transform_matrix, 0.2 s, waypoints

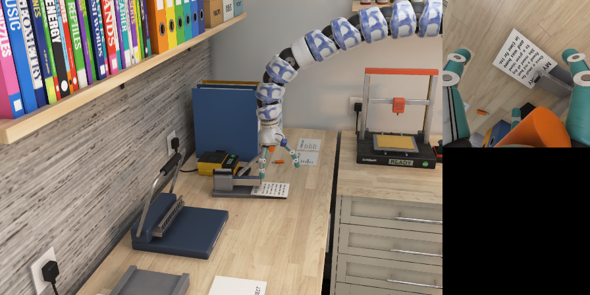R 810 -315 114, -10 -1 -99, 99 14 -10, 142, tips 0 -80 147, 69 40 146, -69 40 146. Camera 579 1130 786, 26 -89 -38, -96 -27 -4
matrix: -0.137 0.986 -0.100 0.810 0.991 0.136 -0.012 -0.315 0.002 -0.101 -0.995 0.114; gripper: 0.142; thumb: 0.000 -0.080 0.147; index: 0.069 0.040 0.146; middle: -0.069 0.040 0.146

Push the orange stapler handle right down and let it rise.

matrix: -0.137 0.989 -0.062 0.790 0.991 0.137 -0.008 -0.317 0.001 -0.062 -0.998 0.083; index: 0.069 0.039 0.147; middle: -0.070 0.040 0.147
